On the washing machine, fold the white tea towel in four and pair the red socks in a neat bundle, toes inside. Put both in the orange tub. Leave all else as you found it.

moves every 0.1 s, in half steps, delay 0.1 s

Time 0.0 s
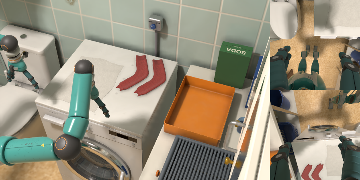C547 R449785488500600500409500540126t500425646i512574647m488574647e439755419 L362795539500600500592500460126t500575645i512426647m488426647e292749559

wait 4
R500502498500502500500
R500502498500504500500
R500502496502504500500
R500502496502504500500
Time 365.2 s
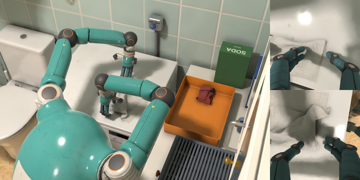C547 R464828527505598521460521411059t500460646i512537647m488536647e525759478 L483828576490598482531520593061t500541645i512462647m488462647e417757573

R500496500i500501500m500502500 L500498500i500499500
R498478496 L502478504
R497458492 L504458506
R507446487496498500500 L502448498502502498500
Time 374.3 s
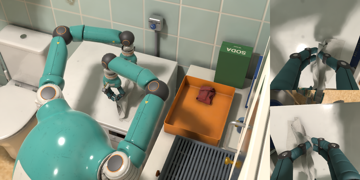C547 R470815534500600500407500537000t500481643i512497644m488497645e518751479 L488815572500600500593500463000t500516643i512500645m488499645e412752572

R533448488 L535448487
R523464490 L524464492
R512482495 L512482495
hold
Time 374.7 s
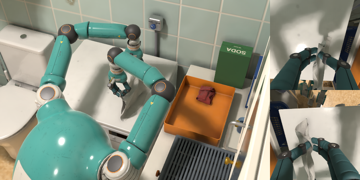C547 R476805531500600500407500537000t500481643i512497644m488497645e524745474 L494805569500600500593500463000t500516643i512500645m488499645e419749570

L500500500m500520488
R500500500
hold
hold
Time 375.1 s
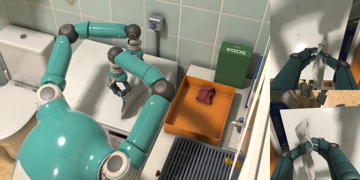C547 R477805531500600500407500537000t500481643i512497644m488497645e524745473 L494805569500600500593500463000t500516643i512500645m488499645e420749570

hold
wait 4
R514486497 L512486497
R528470492 L526470494
R541454485e522474472 L537454491
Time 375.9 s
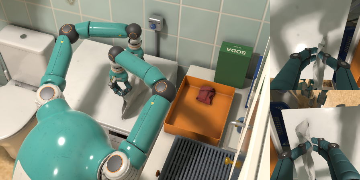C547 R478803530500600500407500537000t500481643i512497644m488497645e525745473 L496803569500600500593500463000t500516643i512500645m488499645e420748570

R549446482e526470466 L545446489
R555442480m500480488 L551444488
R557448480 L555448486
R564460475 L561460482
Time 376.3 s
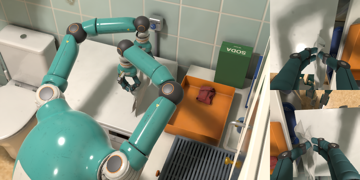C547 R489792527500600500407500537000t500481643i512496644m488498645e530739466 L506792567500600500593500463000t500516643i512500645m488499645e430744566

R572470473 L569470477
R578482468 L576484473
R580492466e543500451 L580492470
R580496466e540500449 L580496468
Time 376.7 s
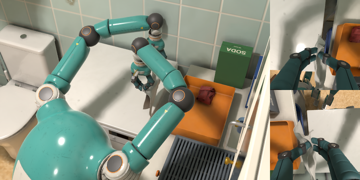C547 R505786521500600500407500537000t500481643i512496644m488498645e539738457 L521786561500600500593500463000t500516643i512500645m488499645e446742558

R574496469e535504455 L574496471
R558496476e526504466 L559496478
R539500483 L539500485500500500500
R520498493 L520498495
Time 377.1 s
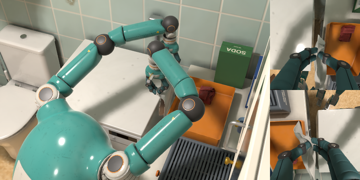C547 R520785514500600500407500537000t500481643i512496644m488498645e548739446 L536785555500600500593500463000t500516643i512500645m488499645e465745542

hold
L500500502
hold
hold
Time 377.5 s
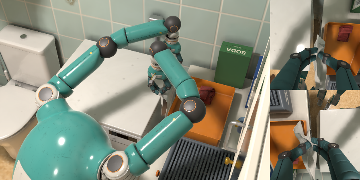C547 R521785514500600500407500537000t500481643i512496644m488498645e548739446 L537785555500600500593500463000t500516643i512500645m488499645e466745541

hold
hold
hold
hold
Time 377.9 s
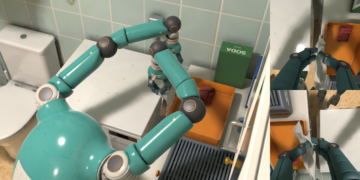C547 R521785514500600500407500537000t500481643i512496644m488498645e548739446 L537785555500600500593500463000t500516643i512500645m488499645e466745541

hold
hold
hold
hold
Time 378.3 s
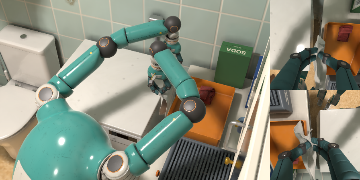C547 R521785514500600500407500537000t500481643i512496644m488498645e548739446 L537785555500600500593500463000t500516643i512500645m488499645e466745541

hold
hold
hold
hold
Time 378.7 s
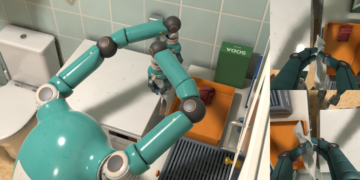C547 R521785514500600500407500537000t500481643i512496644m488498645e548739446 L537785555500600500593500463000t500516643i512500645m488499645e466745541

hold
hold
hold
hold
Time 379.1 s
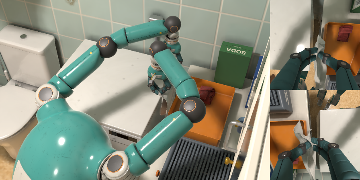C547 R521785514500600500407500537000t500481643i512496644m488498645e548739446 L537785555500600500593500463000t500516643i512500645m488499645e466745541

hold
hold
hold
hold
